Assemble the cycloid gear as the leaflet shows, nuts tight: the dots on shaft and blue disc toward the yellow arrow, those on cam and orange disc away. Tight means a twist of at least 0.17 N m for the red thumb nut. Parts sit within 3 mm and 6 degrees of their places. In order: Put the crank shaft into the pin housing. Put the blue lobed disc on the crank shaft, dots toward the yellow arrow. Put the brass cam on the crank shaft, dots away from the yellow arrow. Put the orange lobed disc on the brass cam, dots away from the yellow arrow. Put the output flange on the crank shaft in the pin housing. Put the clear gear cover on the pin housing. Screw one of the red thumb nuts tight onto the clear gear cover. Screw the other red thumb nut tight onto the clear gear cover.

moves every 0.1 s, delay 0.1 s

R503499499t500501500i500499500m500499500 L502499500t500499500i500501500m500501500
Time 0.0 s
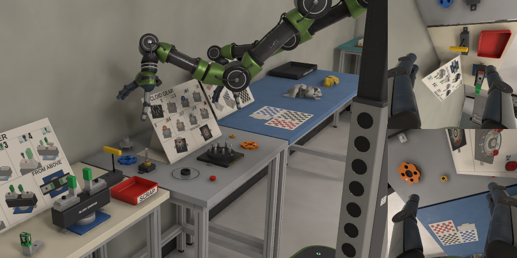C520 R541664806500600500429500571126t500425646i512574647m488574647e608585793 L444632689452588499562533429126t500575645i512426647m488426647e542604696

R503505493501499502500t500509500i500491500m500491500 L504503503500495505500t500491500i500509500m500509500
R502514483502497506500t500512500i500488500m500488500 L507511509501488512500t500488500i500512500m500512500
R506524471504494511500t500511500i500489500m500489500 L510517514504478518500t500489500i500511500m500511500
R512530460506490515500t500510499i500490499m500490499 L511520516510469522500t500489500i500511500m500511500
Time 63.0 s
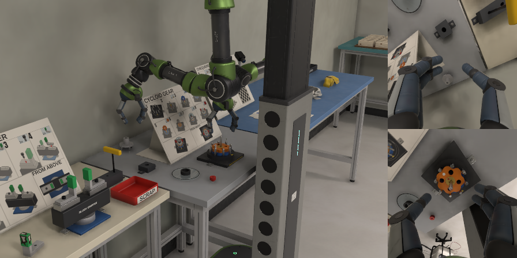C520 R532671740500600501595500531080t500450645i512549647m488547647e610600804 L437655719501600501407501464037t500527645i512474646m488474647e526609679

R504498561500561500500 L457503521499485501500
R505503562501566501500 L472511536499484501500
R504505560501568501500 L488519553500482501500
R504506560501568501500 L500526564500480500500
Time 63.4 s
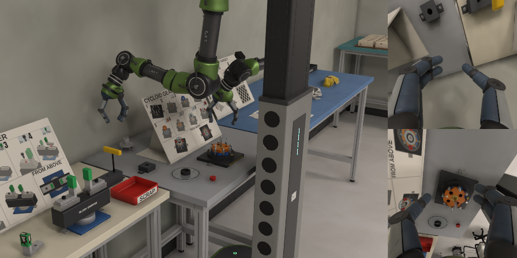C520 R533669758501600499596498471081t500450645i512549647m488548647e618597803 L420656723501600500414500448037t500527645i512474646m488474647e509609689

R504506559501568501500 L510531572500479500500
R504506560501568500500 L515535573500479500500
R505506562502568500500 L517539570500481500500
R505506563501566500500 L517542563501483500500
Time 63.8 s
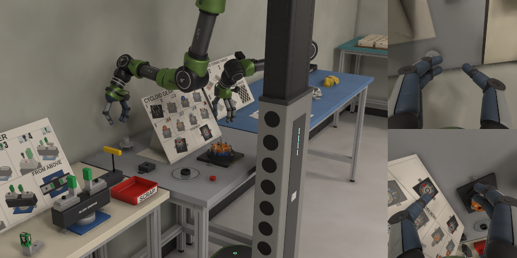C520 R535670777500600498550499413081t500450645i512549647m488548647e623598790 L421665745501600500428500431037t500527645i512474646m488474647e499606701

R505506560501557499500 L513543546501488500500
R504506554501546499500 L509541528501492500500
R504505543501532499500 L505534512
R503503530502521500500 L503524504
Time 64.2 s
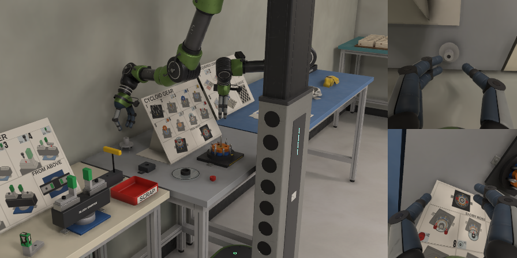C520 R536672797499600498486498401081t500450645i512549647m488548647e619601772 L426679762501600500440500420037t500527645i512474646m488474647e492600714

R502501517502511500500 L501514500
R501500508
hold
hold
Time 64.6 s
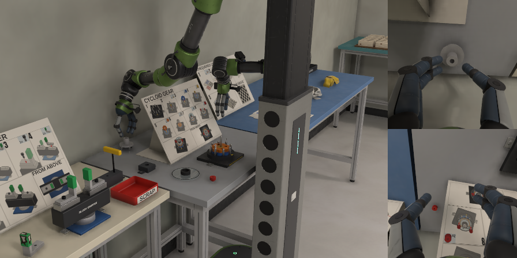C520 R537673804499600500468500405081t500450645i512549647m488548647e614603767 L426686763501600500441500419037t500527645i512474646m488474647e490599717

R501500499500500500500
R500500499
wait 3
R500500498
hold
hold
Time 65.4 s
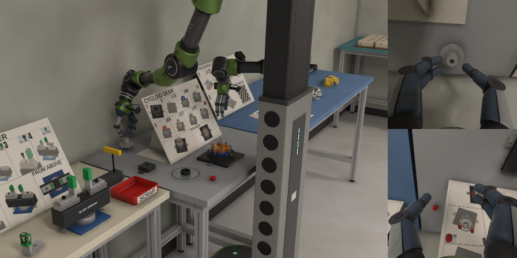C520 R537673805500600500468500405081t500450645i512549647m488548647e614603767 L426686763501600500441501419037t500527645i512474646m488474647e490599717

hold
hold
L500505499500499501500
L500511498
L500518498
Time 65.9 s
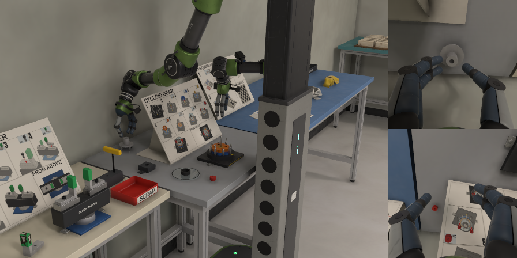C520 R537673804500600500468500405081t500450645i512549647m488548647e614603767 L426686763501600500441500419037t500527645i512474646m488474647e490599717

L500520499
L500517499
L501512499
hold
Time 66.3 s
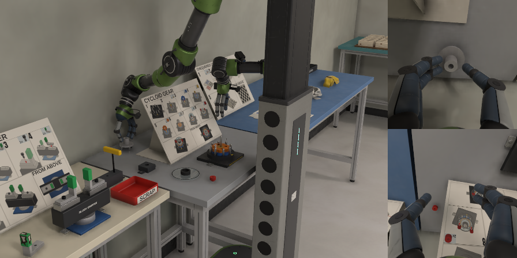C520 R537673804500600500468500405081t500450645i512549647m488548647e614603767 L426692763500600500442500419037t500527645i512474646m488474647e487597720

hold
hold
L501500499t500496500i500504500m500504500
Lt500495500i500505500m500505500
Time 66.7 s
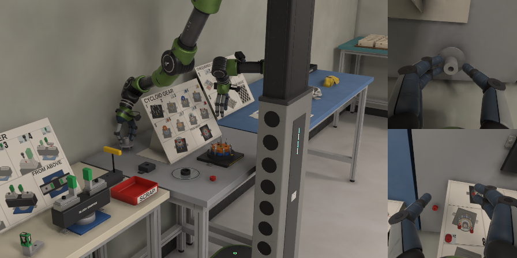C520 R537673804500600500468500405081t500450645i512549647m488548647e614603767 L426694763500600500442500419036t500527645i512474646m488474647e487596720

Lm500505500
Lt500495500i500505500m500505500
Lt500495500i500505500m500505500
Li500505500m500505500
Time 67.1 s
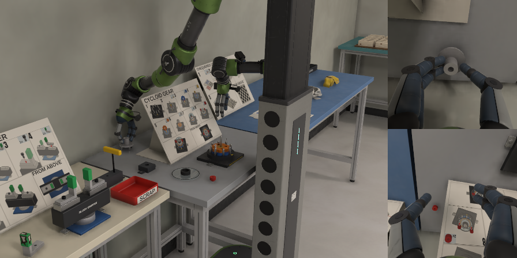C520 R537673804500600500468500405081t500450645i512549647m488548647e614603767 L426694763500600500442500419025t500521645i512479646m488480647e486596720

Lt500495500i500505500m500505500
Lt500500501i500501500m500501500
Lt500496499i500503499m500503499
Lt500492497i500506498m500506498
Lt500489495i500508497m500508497
hold
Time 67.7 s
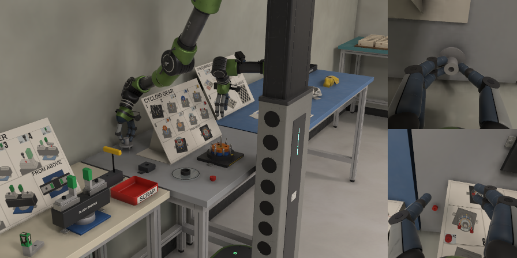C520 R537673804500600500468500405081t500450645i512549647m488548647e614603767 L426694763500600500442500419018t500518645i512483647m488483647e486596720

Lt500490496i500509497m500509497
hold
hold
L501487498
L501475493500501500500
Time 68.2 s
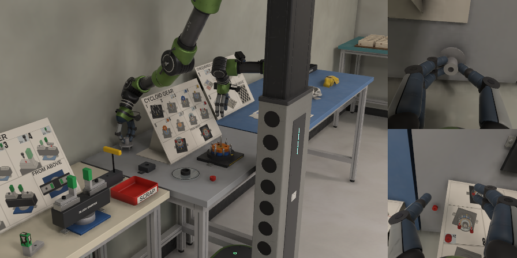C520 R537673804500600500468500405081t500450645i512549647m488548647e614603767 L426694763500600500442500419017t500517645i512483646m488483647e486596720

L501464478500504500500
R501499499 L502459460500508500500
L503460441500514500500
L505463429500519500500
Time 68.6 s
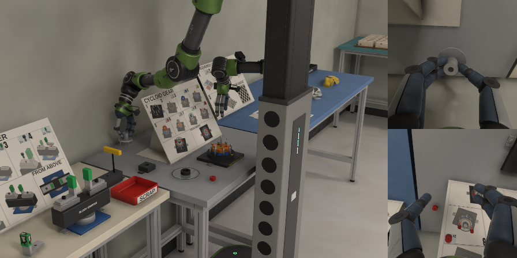C520 R536673805500600500468500405081t500450645i512549647m488548647e614603767 L426685758500600500439500421017t500517645i512483646m488483647e493602712

L509470425500523500500
L514476429499525501500
L523482436499526501500
L533487444499526501500
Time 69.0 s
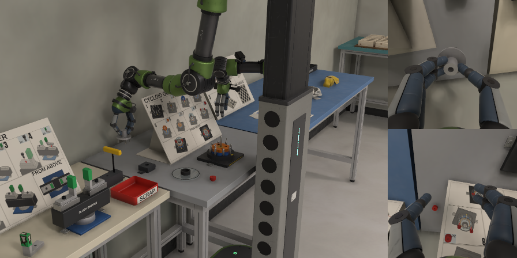C520 R537673804499600500468500405081t500450645i512549647m488548647e614603767 L428674736500600501423501437017t500517645i512483646m488483647e508609692

L546492452499528501500
L557497459500531500500
L568502467500534500500
L576505474500537500500
